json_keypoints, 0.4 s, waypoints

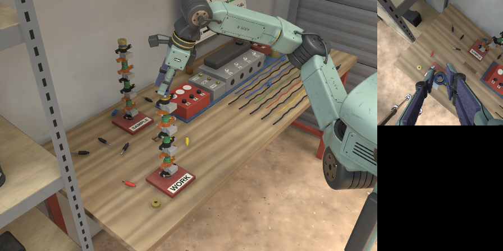R 727 200 1095, 29 25 -92, 77 -64 7, 24. Base. Camera -54 735 1674, 62 -50 -61, -63 -78 0
{"arm": {"points": [692.8, 169.9, 1206.1, 710.6, 213.8, 1093.8, 744.0, 185.9, 1096.6]}, "base": [0.0, 0.0, 0.000]}

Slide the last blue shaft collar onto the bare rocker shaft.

{"arm": {"points": [691.8, 170.3, 1196.4, 711.4, 212.8, 1084.0, 742.8, 186.6, 1087.1]}, "base": [-0.3, 1.1, 0.001]}
